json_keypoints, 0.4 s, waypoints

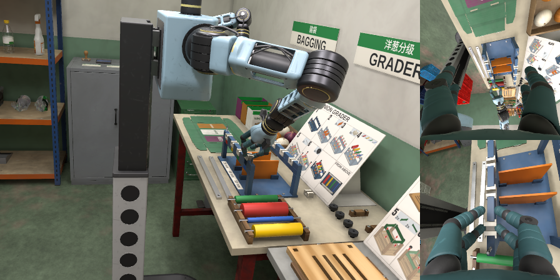R 288 -20 154, -19 57 -80, 98 3 -21, 14, tips 19 -15 131, 19 15 131, -19 16 131, -19 -16 131. L 334 369 360, -8 -38 -92, 98 -21 0, 112, tips 19 66 131, 19 -66 131, -19 -66 131, -19 66 131. Base. Camera -126 -1148 620, 22 91 -35, 98 -20 10
{"right": {"points": [310.9, -89.1, 249.3, 271.5, -20.6, 157.4, 304.6, -19.6, 150.2], "thumb": [18.7, -15.2, 131.3], "index": [18.6, 14.8, 131.0], "middle": [-18.6, 16.2, 131.3], "ring": [-18.6, -15.6, 131.0]}, "left": {"points": [343.9, 415.4, 470.4, 398.7, 355.6, 360.1, 269.9, 383.0, 359.9], "thumb": [18.6, 66.1, 131.0], "index": [18.6, -66.1, 131.0], "middle": [-18.6, -66.1, 131.0], "ring": [-18.6, 66.1, 131.0]}, "base": [0.0, 0.0, 0.000]}

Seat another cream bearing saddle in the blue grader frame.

{"right": {"points": [292.7, -84.7, 249.5, 266.5, -19.1, 151.0, 300.2, -18.1, 148.5], "thumb": [18.7, -15.0, 130.6], "index": [18.6, 15.1, 131.1], "middle": [-18.6, 5.1, 127.4], "ring": [-18.6, -6.0, 127.3]}, "left": {"points": [343.6, 415.7, 470.4, 398.5, 355.8, 360.2, 269.7, 383.2, 359.8]}, "base": [-0.2, 0.0, 0.000]}
